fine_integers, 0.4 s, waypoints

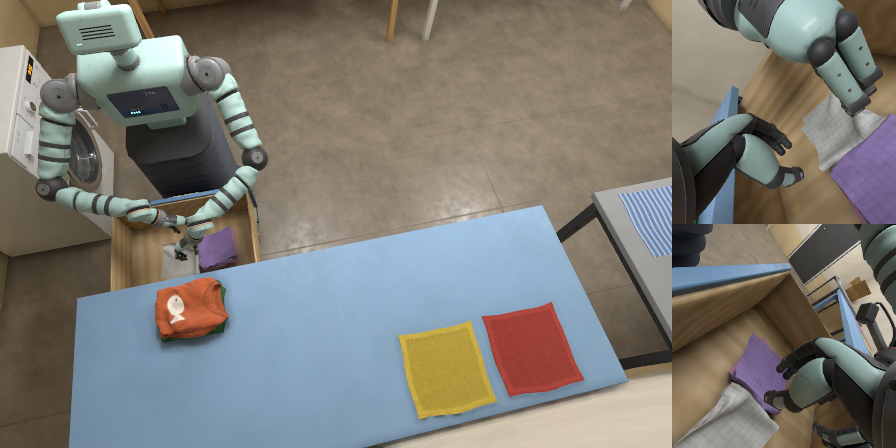R 411 -7 750, 12 -2 -99, 4 100 -2, 27, tips 13 19 105, 18 59 105, 3 60 105. L 513 13 750, 15 4 -99, -14 99 2, 28, tips 12 -19 105, 18 -59 105, 3 -60 106. Base. Camera 1144 424 2147, -42 9 -90, 20 98 0
41074,-673,74990,567,30163,-342,2741,1269,1935,10458,1752,5917,10499,295,5956,10518,51317,1258,75012,-1998,29774,471,2777,1215,-1902,10455,1782,-5921,10537,333,-5956,10552,0,0,0

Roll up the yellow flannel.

42684,-3358,82477,4830,30343,283,3368,1257,1548,10457,1755,6342,10501,351,6309,10520,51129,3801,82601,-5816,29907,-185,3285,1283,-1564,10453,1785,-6299,10540,330,-6303,10554,-4,-12,-1
